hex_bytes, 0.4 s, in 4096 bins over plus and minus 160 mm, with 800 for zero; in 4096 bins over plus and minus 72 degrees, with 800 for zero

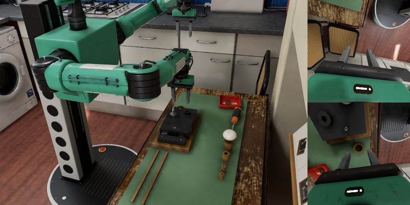R 92 656 1121, 1 100 1, -95 0 32, 53. L 133 446 1421, 1 100 -1, -95 1 30, 50. Base. Camera 1469, -2 51 86, 100 5 0

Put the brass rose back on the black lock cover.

7FE80682C8008008008388008008008008008008B5800800800
